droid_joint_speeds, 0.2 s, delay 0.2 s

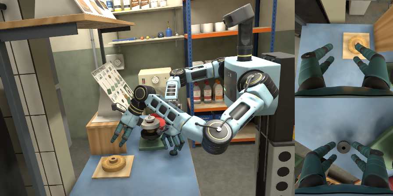R joints 84 3 -101 85 -95 78 -49, 408 72 40, 0 0 -100, 68 -73 0, 38, tips 19 -27 131, 19 27 131, -19 27 131, -19 -27 131. L joints 57 39 -41 95 -137 87 -55, 631 237 194, 57 0 -82, 0 -100 0, 51, tips 19 34 131, 19 -34 131, -19 -34 131, -19 34 131. Torso joints 730. Base. Camera 426 1066 611, 8 -95 -29, -99 -6 -9

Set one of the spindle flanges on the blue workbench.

[0.35, 0.20, 0.30, 0.18, 0.21, 0.27, 0.07, 0.66, 0.000, 0.000, 0.000, 0.000, 0.000, 0.000, 0.000, 0.000, 0.000, 0.000, 0.000, 0.000, 0.00, 0.00, 0.00, 0.00, 0.00, 0.00, 0.00, 0.54, 0.000, 0.000, 0.000, 0.000, 0.000, 0.000, 0.000, 0.000, 0.000, 0.000, 0.000, 0.000, 0.000, 0.000, 0.000, 0.00]
